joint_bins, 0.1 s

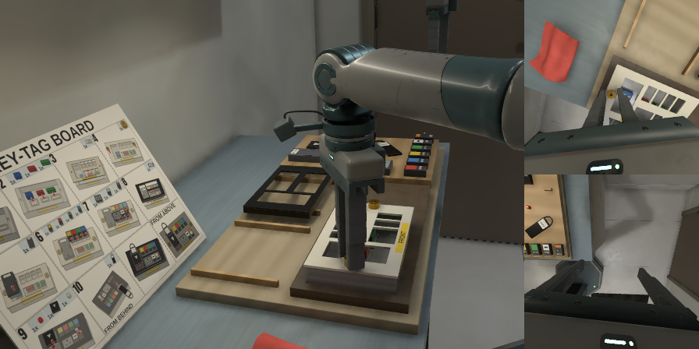R joints 100 62 -80 122 -75 104 -118, 476 -330 216, 0 0 -100, 0 -100 0, 128. L joints 54 89 -54 115 -90 91 -116, 428 550 84, 0 0 -100, 62 -79 0, 27. Torso joints 628. Base. Camera 210 1177 469, 46 -81 -36, -88 -46 -7

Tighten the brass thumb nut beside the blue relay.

128 128 128 128 128 128 128 255 127 128 129 128 128 128 171 54 128 128 128 128
